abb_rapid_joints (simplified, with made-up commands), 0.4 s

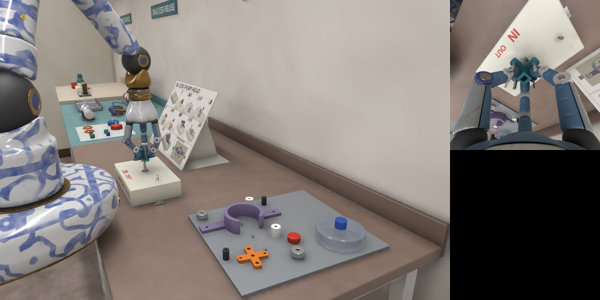R joints -69 27 -34 124 25 37 2, 346 238 109, 0 0 -100, 97 26 0, 19, tips 0 -20 146, 16 9 146, -12 7 146. Torso joints 574. Base. Camera 135 -679 411, 43 85 -31, 89 -46 -2
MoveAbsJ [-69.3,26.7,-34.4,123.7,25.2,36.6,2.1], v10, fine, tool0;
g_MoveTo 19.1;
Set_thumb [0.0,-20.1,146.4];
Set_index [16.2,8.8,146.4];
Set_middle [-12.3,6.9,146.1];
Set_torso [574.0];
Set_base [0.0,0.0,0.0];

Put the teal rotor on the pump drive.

MoveAbsJ [-65.9,30.6,-30.6,124.2,28.8,32.4,-1.1], v80, fine, tool0;
g_MoveTo 3.9;
Set_thumb [0.0,-13.7,143.9];
Set_index [9.8,5.7,143.4];
Set_middle [-5.1,2.1,142.1];
